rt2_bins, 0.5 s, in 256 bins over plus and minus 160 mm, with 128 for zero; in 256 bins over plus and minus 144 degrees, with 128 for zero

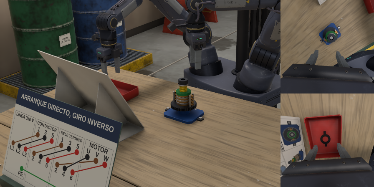R 559 -215 106, 0 0 -100, -97 -23 0, 66. L 436 172 217, 1 0 -100, -50 -87 0, 60. Base. Camera 1456 1233 759, -53 -74 -41, -79 60 -6

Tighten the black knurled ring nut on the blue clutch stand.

0 100 122 151 128 128 128 103 101 158 137 128 128 128 117 128 128 128
